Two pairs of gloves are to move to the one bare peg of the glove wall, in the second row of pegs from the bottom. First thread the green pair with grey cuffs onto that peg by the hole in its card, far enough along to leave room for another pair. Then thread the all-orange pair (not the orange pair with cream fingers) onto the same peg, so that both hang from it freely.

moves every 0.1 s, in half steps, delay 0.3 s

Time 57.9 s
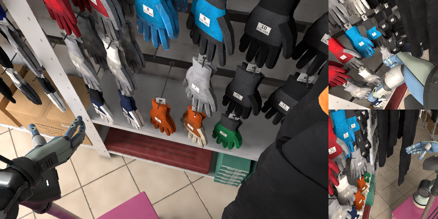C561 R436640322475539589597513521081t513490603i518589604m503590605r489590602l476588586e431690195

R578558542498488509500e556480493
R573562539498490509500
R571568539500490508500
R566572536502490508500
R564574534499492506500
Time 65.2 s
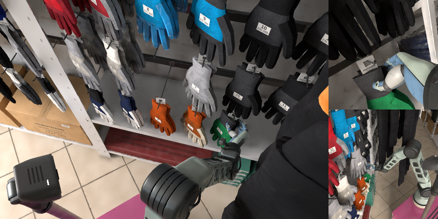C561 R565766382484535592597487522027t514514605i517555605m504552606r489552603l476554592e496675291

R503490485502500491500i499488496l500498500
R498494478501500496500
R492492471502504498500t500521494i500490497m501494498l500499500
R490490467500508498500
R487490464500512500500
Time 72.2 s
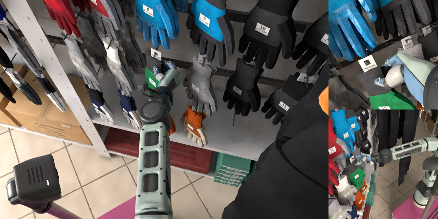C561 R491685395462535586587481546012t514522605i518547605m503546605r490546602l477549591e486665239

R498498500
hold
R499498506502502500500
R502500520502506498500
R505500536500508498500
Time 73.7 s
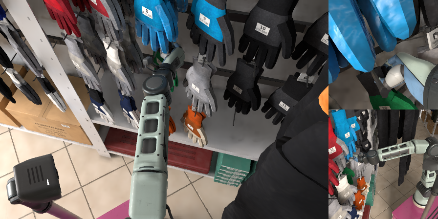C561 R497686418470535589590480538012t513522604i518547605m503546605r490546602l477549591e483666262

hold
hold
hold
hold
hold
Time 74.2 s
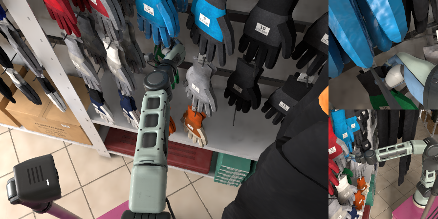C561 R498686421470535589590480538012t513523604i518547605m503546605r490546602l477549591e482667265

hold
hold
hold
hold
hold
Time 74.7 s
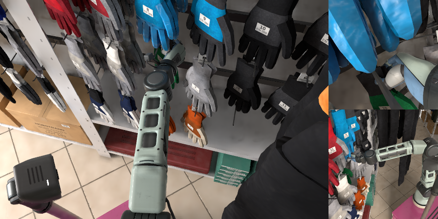C561 R498686421470535589590480538012t513523604i518547605m503546605r490546602l477549591e482667265

hold
hold
hold
hold
hold
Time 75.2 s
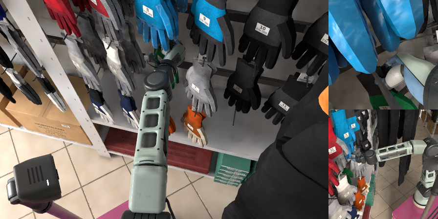C561 R498686421470535589590480538012t513523604i518547605m503546605r490546602l477549591e482667265

hold
hold
hold
hold
hold
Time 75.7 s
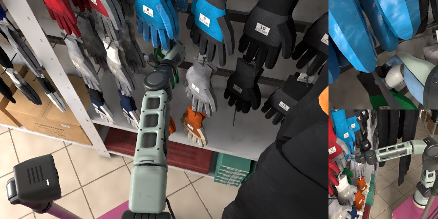C561 R498686421470535589590480538012t513523604i518547605m503546605r490546602l477549591e482667265

Rt501513496i499493497m500496498r500499500
R499496496t500502500i500499500m500499500r500499500
Rt500499500i500501500m500501500r500501500l500501500
R499496496t500498500i500503500m500503500r500503500l500503500
R499498496t500498499i500504500m500504500r500505500l500505500
R501498494t500496499i500507500m500509500r500509500l500508500
R502498487t500489500i500515501m500518500r500516500l498516501
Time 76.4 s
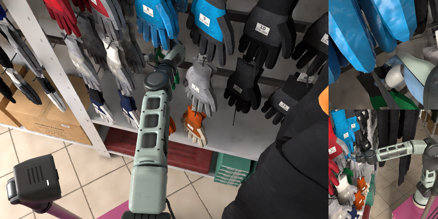C561 R498685421470535589590480538016t513520605i518548605m503547605r490547602l477549591e482667265

R503498475t500482500i500522501m500522500r500520501l499522500
R501500451t500477500i500527500m500525500r500525501l497525497
R494500430t500479499i500523500m500525500r500522501l500518495
R485500413r500520499l502512495
R477502403i500508499l502507496
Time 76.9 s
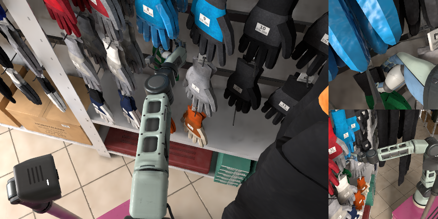C561 R499685417470535589590480538049t513506605i518568606m503568606r489566603l475571592e483666262

R476502399i500504499e522502402
R475508403
R479526412498500498500m500501500
R483550422495502497500
R492576449491502496500
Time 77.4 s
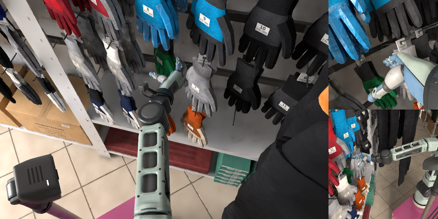C561 R494686392470534589590480538081t513489603i518589604m503589606r489590602l477586587e486665239

R499596476489502496500
R505604493489502496500
R506604497491502496500e505496534
R507606496491504496500
R508604498491504496500
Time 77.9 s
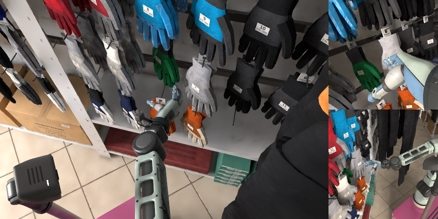C561 R492705378473541587590479538081t513489603i518589604m503590606r489590602l477585587e489667226

R508602498491504496500
R506604499489502496500
R506600501491502498500
R507592507493502497500
R507584515495502497500
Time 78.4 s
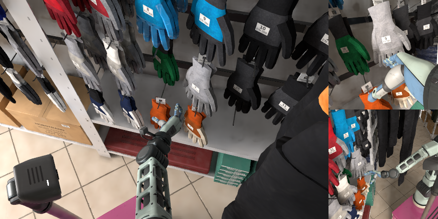C561 R495735377477549584591479537081t513489603i518589604m503590606r489590602l477585587e488665237

R508578521496502499500
R509566523
R506550521
R503532516
R502518508
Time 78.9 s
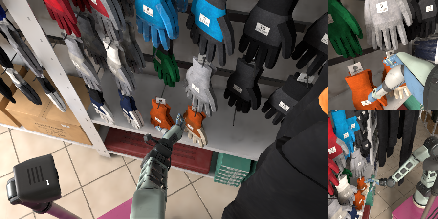C561 R497759381479554582591480537081t513489603i518589604m503590606r489590602l477585587e482666258

hold
hold
hold
R498498500
hold
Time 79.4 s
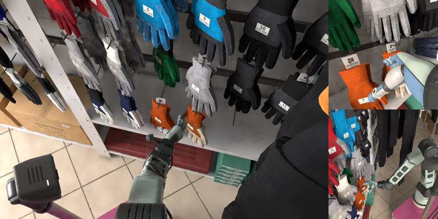C561 R498765384479554582591480537081t513489603i518589604m503590606r489590602l477585587e480668270

hold
hold
hold
hold
hold
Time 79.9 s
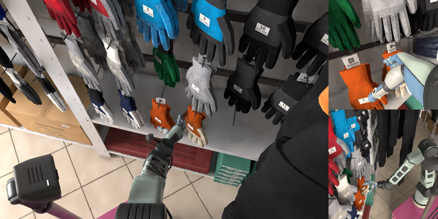C561 R498765384479554582591480537081t513489603i518589604m503590606r489590602l477585587e480668270

hold
hold
hold
R494500520500494500500t500508502i500497501m500497500r500496500l500496502
R490500543500490500500t500510501i500495501m500495499r500495500l500495503
R486500554500488500500m500495500r500495500l500495502e485510540
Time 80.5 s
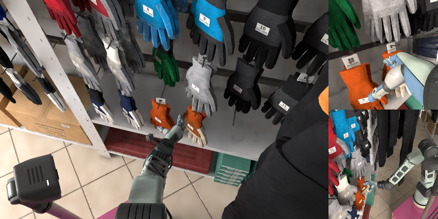C561 R498765384479554582591480537081t513489603i518589604m503590606r489590602l477585587e480668270

R482498554500488500500t500505500i500494500m500495500r500495500l500496502
R479498549500490500500t500505500i500495500m500494500r500495500l500498501
R479498541500492500500t500506500i500495500r500495500l500492502
R479498531502494500500t500506500i500495500m500495500r500495500l500494502
R486498523502494500500t500506500i500495500m500495500r500495500l500495501
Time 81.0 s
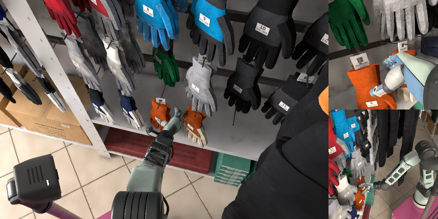C561 R495766395472554580587480544072t513499604i518583605m503584605r489584602l477579590e478670277

R492500512t500506500i500495500m500495500r500495500l500496500
Ri500495500m500495500r500495500
Rt500505500i500495500m500495500r500495500l500497500
Rt500504500i500495500m500495500r500495500l500497500
Rt500504500i500495500m500495500r500495500l500496500
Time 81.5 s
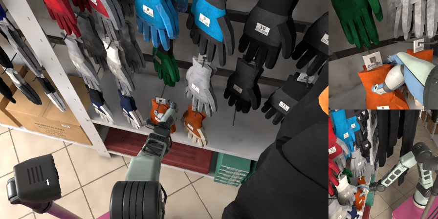C561 R491766403468553578585479549056t513507604i518575605m503576605r490576602l477571592e477671283

Rt500504500i500495500m500495500r500495500
Rt500504500i500495500m500495500r500495500l500497500
Ri500495500m500495500r500495500l500496500
Rt500503500i500495500m500495500r500495500
Rt500503500i500495500m500495500r500495500l500496500
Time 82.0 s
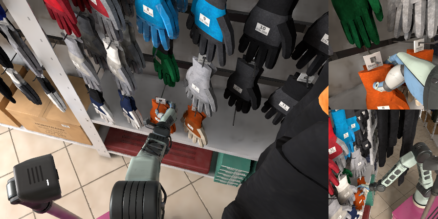C561 R490766403468553578585479549042t513513604i518567605m503569605r490569602l477566592e477671283

Rt500504500i500495500m500495500r500495500l500496500
Ri500495500m500495500r500495500l500496500
Rt500504500i500495500m500495500r500495500l500495500
Rt499504500i500495500m500495500r500495500l500495500
Rt499500500i500499500m500495500r500495500l500495500
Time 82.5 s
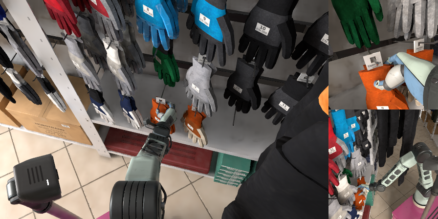C561 R490766403468553578585479549031t513517604i518560605m503561605r490561602l477561592e477671283

Rm500495500r500495500l500500499
Rt499504500i500498500m500500499r500494500l500499500
Rt500513497i500494498m500500499r500497500l500499500
Rt501521494i499490497m500498498l500499500
Rt501525492i499489496m500495498r500497499l500498500
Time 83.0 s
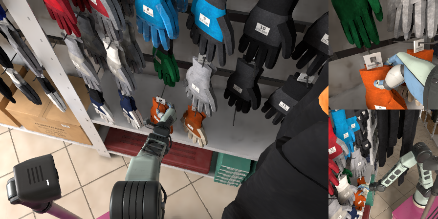C561 R491766403468553578585479549026t513517605i518556605m503554605r490554602l477555592e477671283

Rt501522493
R499494494501500494500i500488497m500494499r501496498
R499490486502500489500l501498500
R496492480
R493496475t500521493r500498499
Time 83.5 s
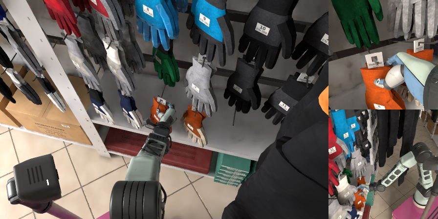C561 R490766403468553578585479549021t514521604i517555605m503554604r489553603l476554592e477671283

R490494471
R490490469
R489490465l500498499
R489490463
R488486458
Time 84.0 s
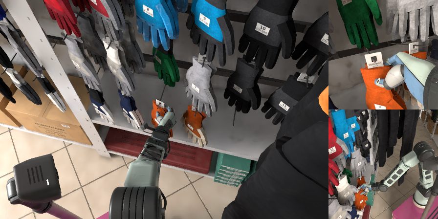C561 R490765398470554579584475549019t514522604i518554605m503553605r490552602l477552592e477670279

R486480450
R485468442t501521493i499488496m501495498r500499500l499500500
R482456440
R485434454
R490416471
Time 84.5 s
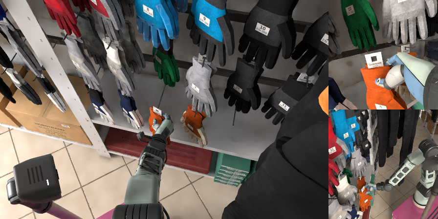C561 R487762387470554579584475549018t513523604i518553605m503552605r490552601l477551591e479667267

R497404486t500520494i500488496r500498500l501499500
R499400496
R500398500
R500398502e514506444
R500400502e510506455
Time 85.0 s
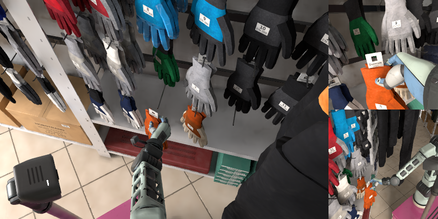C561 R484743377470554579584475549016t513524604i517553605m504552604r489552602l476552591e486665243

R498398502e502504461
R501402506t501519493r501497499e497504472
R502410512e497502486
R503424516
R501440516
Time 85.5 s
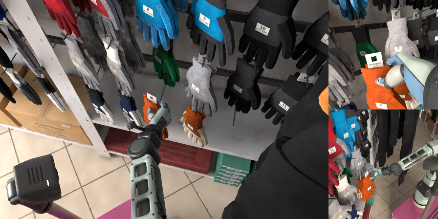C561 R484716377470554579584475549015t513524604i518552605m504551604r489551602l477551592e489666228

R502460512
R502476508
hold
R498496500502500500500
hold
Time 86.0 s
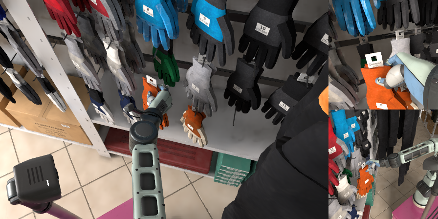C561 R485698380470554578584475549014t513525604i518552605m504551604r490550602l477551592e489666227

hold
R498476502t502518494
R497452507500500498500
R496444511502500498500
R497448517502500498500t502519493i499488496m500495498
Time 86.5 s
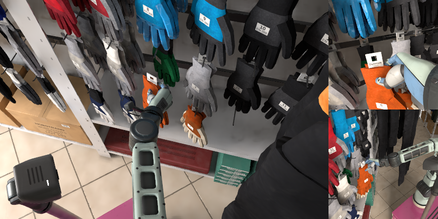C561 R485696381470554579584475549014t513525604i518551605m504551604r490550602l477551591e489666228

R502460520
R504474522
R504490522
R504500522
R506506521
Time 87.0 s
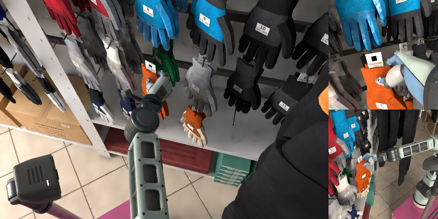C561 R486684385471554579583473549013t513525604i517551605m504550604r490550601l477551591e489666231

R506506521
R505504524
R505504526
R505504526
R505504527
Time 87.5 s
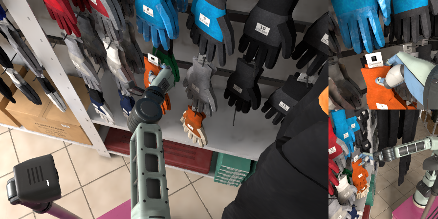C561 R487684391471554579583473549013t513525604i517551605m504550604r490550601l477551591e488665236

R505502526
R504500522
R502498512
hold
hold
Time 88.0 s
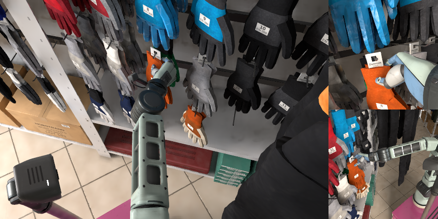C561 R489686398471554579583473549013t513525604i517551605m504550604r490549601l477551591e486665244

hold
R499498496t501510497i500494498m500498499r500499500
Rt500499500i500499500m500499500r500499500
R499496496t500499500i500502500m500502500r500502500l500502500
Rt500498500i500503500m500503500r500503500l500503500
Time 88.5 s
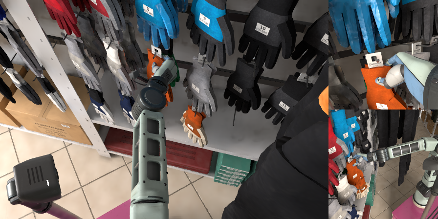C561 R490686400471554579583473549013t513525604i517551605m504550604r490549601l477551591e485665245

R499496496t500498500i500504500m500505500r500505500l500505500
R501496494t500493500i500509500m500508501r500510500l500510500
R504498487t500485500i500516500m500516501r500517501l498518501
R504500477t500479500i500523500m500520501r500522501l499520500
R501502453t500482500i500519500m500521500r500517501l500519497
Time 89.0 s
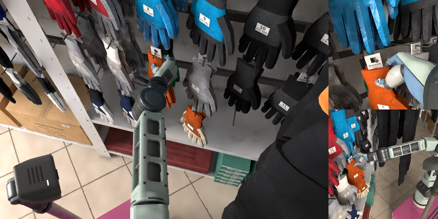C561 R490685399471554579583473549020t513521604i517555605m504554604r490553601l477555591e486665245

R494504430i500512500r500513500
R487504411t500495500m500507500
R480504406e527514411
R481502422
R485502444
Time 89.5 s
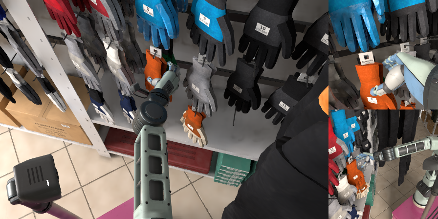C561 R490686387471554579583473548068t513499604i517580605m504579605r490578603l477579590e488665235

R490502471
hold
hold
hold
hold
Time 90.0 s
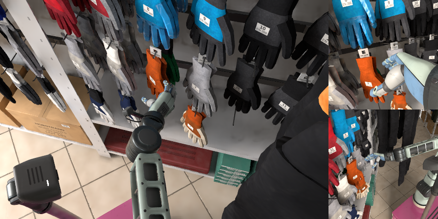C561 R487687372471554579583473548070t513498605i517581605m504581605r490580603l477580590e493668218

hold
hold
hold
hold
hold
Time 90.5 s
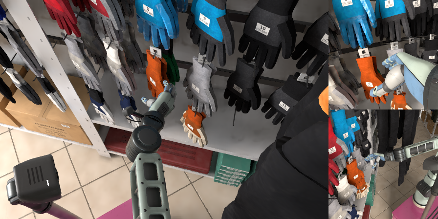C561 R487687372471554579583473548070t513498605i517581605m504581605r490580603l477580590e493668218

hold
hold
hold
hold
hold
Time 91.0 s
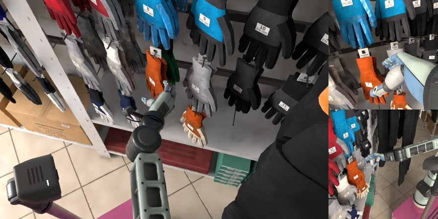C561 R487687372471554579583473548070t513498605i517581605m504581605r490580603l477580590e493668218

hold
hold
hold
hold
hold
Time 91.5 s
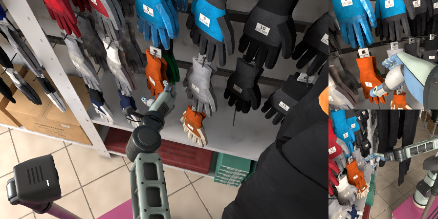C561 R487687372471554579583473548070t513498605i517581605m504581605r490580603l477580590e493668218

hold
hold
hold
hold
hold
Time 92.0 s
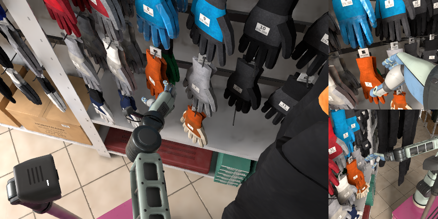C561 R487687372471554579583473548070t513498605i517581605m504581605r490580603l477580590e493668218

hold
hold
hold
hold
hold
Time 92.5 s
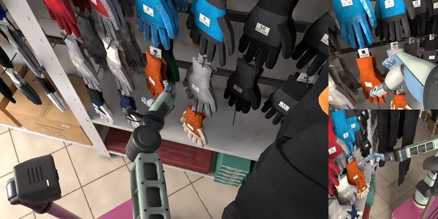C561 R487687372471554579583473548070t513498605i517581605m504581605r490580603l477580590e493668218

hold
hold
hold
hold
hold
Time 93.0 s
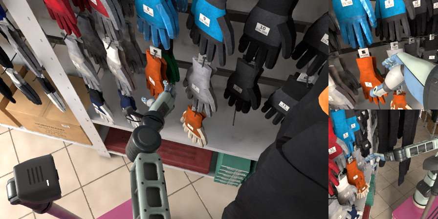C561 R487687372471554579583473548070t513498605i517581605m504581605r490580603l477580590e493668218

done
